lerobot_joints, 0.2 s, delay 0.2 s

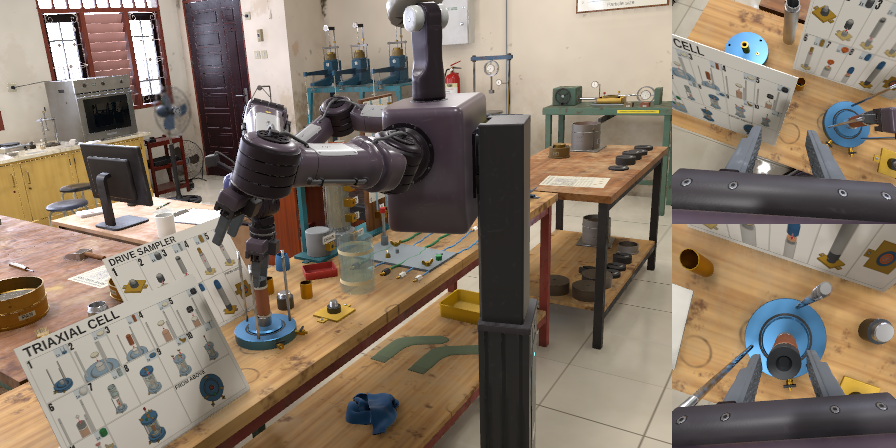R joints 98 7 -117 81 -61 3 -24, 535 4 171, 17 3 -99, 16 -99 -1, 50. L joints 117 69 -97 134 -84 -8 -26, 456 247 375, 50 0 -87, 0 -100 0, 50. Torso joints 812. Base. Camera -287 1324 759, 39 -88 -28, -92 -38 -8
{"right_j1.pos": 97.7, "right_j2.pos": 7.1, "right_j3.pos": -116.8, "right_j4.pos": 80.8, "right_j5.pos": -60.9, "right_j6.pos": 2.5, "right_j7.pos": -24.4, "right_grip.pos": 46, "left_j1.pos": 116.6, "left_j2.pos": 69.3, "left_j3.pos": -96.5, "left_j4.pos": 134.0, "left_j5.pos": -83.6, "left_j6.pos": -7.8, "left_j7.pos": -25.6, "left_grip.pos": 45, "t1.pos": 811.9, "forward.pos": 0.0, "left.pos": 0.0, "turn_left.pos": 0.0}

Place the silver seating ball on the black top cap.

{"right_j1.pos": 103.3, "right_j2.pos": 8.1, "right_j3.pos": -115.6, "right_j4.pos": 84.1, "right_j5.pos": -63.4, "right_j6.pos": 6.3, "right_j7.pos": -22.5, "right_grip.pos": 46, "left_j1.pos": 116.8, "left_j2.pos": 69.3, "left_j3.pos": -96.4, "left_j4.pos": 134.1, "left_j5.pos": -83.8, "left_j6.pos": -7.5, "left_j7.pos": -25.5, "left_grip.pos": 45, "t1.pos": 810.4, "forward.pos": 0.0, "left.pos": 0.1, "turn_left.pos": 0.0}
